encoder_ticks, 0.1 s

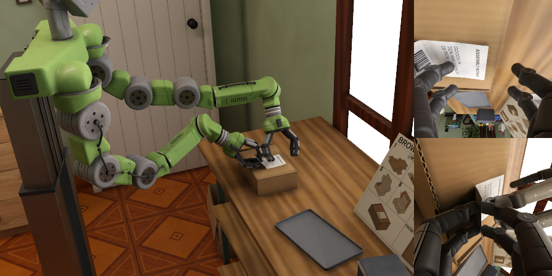R joints -42 3 43 56 -17 -79 64, 623 96 880, 79 -7 -61, 61 11 79, 0, tips 18 -12 144, 18 2 142, -18 3 142, -18 -11 145. L joints 2 51 18 22 63 -106 -140, 711 101 879, 9 -49 -87, 99 16 1, 76, tips 18 46 147, 18 -47 147, -18 -45 147, -18 45 146. Torso joints 672. Base. Camera 341 -1528 1842, 5 88 -46, 99 -10 -8
1567,2082,2543,2688,1853,1152,2776,0,18,-12,144,18,2,142,-18,3,142,-18,-11,145,2076,2631,2255,2296,2764,847,452,76,18,46,147,18,-47,147,-18,-45,147,-18,45,146,672,0,0,2048

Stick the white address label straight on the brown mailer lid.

1566,2082,2546,2690,1854,1147,2777,1,18,-12,145,18,7,144,-18,7,144,-18,-9,144,2076,2613,2258,2310,2758,861,438,61,18,46,147,18,-39,147,-18,-46,147,-18,46,146,672,0,0,2048
